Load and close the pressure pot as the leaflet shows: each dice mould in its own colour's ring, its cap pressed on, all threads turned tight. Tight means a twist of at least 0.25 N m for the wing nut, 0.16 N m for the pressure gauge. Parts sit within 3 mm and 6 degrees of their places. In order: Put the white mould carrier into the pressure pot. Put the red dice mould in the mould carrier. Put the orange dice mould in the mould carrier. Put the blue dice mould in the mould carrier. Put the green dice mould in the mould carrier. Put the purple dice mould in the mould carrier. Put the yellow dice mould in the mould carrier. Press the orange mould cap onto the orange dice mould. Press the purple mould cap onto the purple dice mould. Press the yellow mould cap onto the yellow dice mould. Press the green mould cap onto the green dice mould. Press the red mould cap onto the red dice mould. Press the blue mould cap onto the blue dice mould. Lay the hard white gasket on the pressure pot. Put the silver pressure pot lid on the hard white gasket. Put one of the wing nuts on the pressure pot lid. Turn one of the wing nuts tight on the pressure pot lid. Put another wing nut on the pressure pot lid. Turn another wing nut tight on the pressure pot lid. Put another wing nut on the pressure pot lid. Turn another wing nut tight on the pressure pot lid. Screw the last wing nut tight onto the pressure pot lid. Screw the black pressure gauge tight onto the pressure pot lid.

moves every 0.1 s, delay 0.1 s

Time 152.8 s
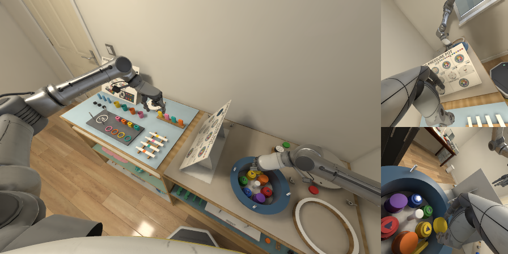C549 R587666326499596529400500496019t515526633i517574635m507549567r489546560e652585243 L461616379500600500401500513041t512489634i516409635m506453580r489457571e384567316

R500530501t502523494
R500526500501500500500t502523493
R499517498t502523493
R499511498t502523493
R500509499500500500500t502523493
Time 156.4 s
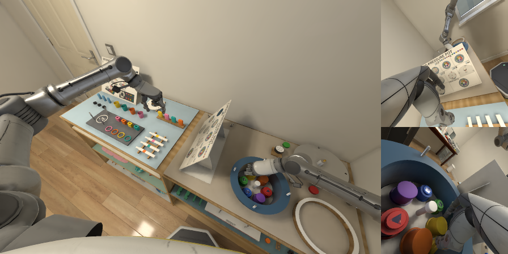C549 R587680327498595530400499496032t513518634i516584636m507547579r489543571e648594244 L461616379500600500401500513041t512489634i516410635m506453580r489457571e384567316

R500494499t499496500i500504500
R500483498
R502470499
R502459500500501500500
R509457506499506500500
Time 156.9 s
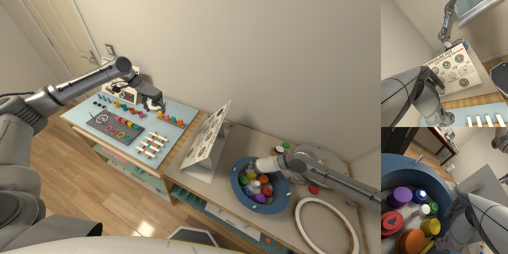C549 R588671327498595530400500496037t513514634i516588636m507547580r489543571e650590244 L461616379500600500401500513041t512489634i516410635m506453580r489457571e384567316

R520463514498512500500
R528479521498516501500
R531498523499518501500
R531511522499518500500
R531515522499518500500
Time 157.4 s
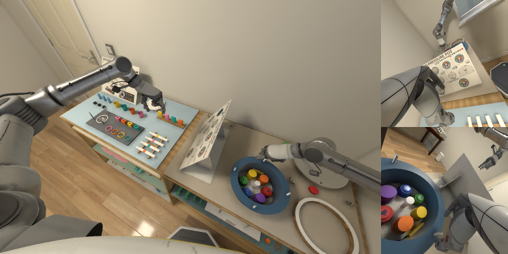C549 R601660336505596527402499522037t513514634i516588636m507547580r489543571e654582243 L461616379500600500401500513041t512489634i516410635m506453580r489457571e384567316

R531514522499518500500
R531512522499518500500
R531511522499518500500
R531511522500518500500
R531511522500519500500
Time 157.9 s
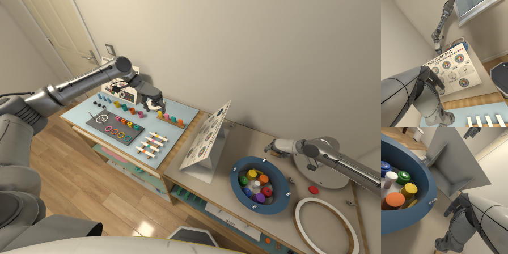C549 R618667349512597520415499553037t513514634i516588636m507547580r489543571e651587246 L461616379500600500401500513041t512489634i516409635m506453580r489457571e384567316

R530511522499518500500
R531511523499518500500
R531511523500518500500
R531511522500518500500
R531511522500518500500
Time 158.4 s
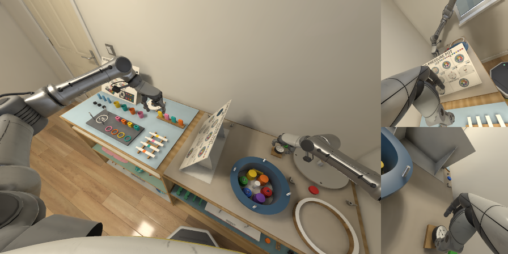C549 R636674361516598513438499579037t513514634i516588636m507547580r489543571e646594253 L461616379500600500401500513041t512489634i516410635m506453580r489457571e384567316

R531512522500519500500
R531512523500519500500
R531512522500518500500
R530512522500517500500
R526510519500515499500
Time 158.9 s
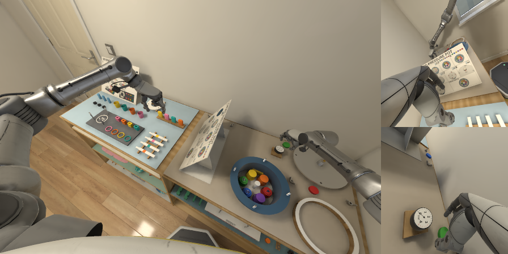C549 R653680374516599506469499595037t513514634i516588636m507547580r489543571e637599265 L461616379500600500401500513041t512489634i516409635m506453580r489457571e384567316

R519507514500512499500
R512504508500508499500
hold
hold
hold
